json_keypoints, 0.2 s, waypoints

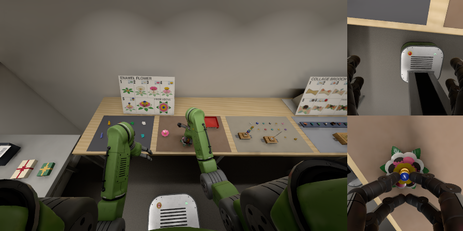R 463 -133 41, 0 0 -100, 89 -46 0, 11, tips 19 -14 146, 18 14 147, -18 7 144, -18 -7 144. L 343 182 104, 0 0 -100, 0 -100 0, 126, tips 18 74 147, 18 -74 147, -18 -74 147, -18 74 147. Base. Camera 107 -5 743, 63 -4 -78, -6 -100 0
{"right": {"points": [462.6, -133.5, 161.3, 449.0, -126.1, 41.2, 476.7, -140.6, 41.3], "thumb": [18.5, -13.7, 146.4], "index": [18.4, 13.5, 146.9], "middle": [-18.4, 6.9, 144.3], "ring": [-18.4, -6.8, 144.4]}, "left": {"points": [343.2, 181.9, 223.6, 343.2, 108.7, 103.7, 343.1, 254.8, 103.5], "thumb": [18.4, 74.0, 146.6], "index": [18.4, -74.1, 146.5], "middle": [-18.4, -74.1, 146.5], "ring": [-18.4, 74.1, 146.5]}, "base": [0.0, 0.0, 0.000]}

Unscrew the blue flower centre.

{"right": {"points": [467.1, -134.7, 158.8, 457.4, -132.4, 38.8, 477.0, -136.5, 38.8], "thumb": [18.5, -7.4, 144.3], "index": [18.4, 3.3, 143.6], "middle": [-18.4, 5.6, 143.8], "ring": [-18.4, -5.4, 143.9]}, "left": {"points": [344.1, 181.9, 223.2, 344.1, 108.8, 103.3, 344.0, 254.9, 103.2]}, "base": [1.0, 0.1, 0.000]}
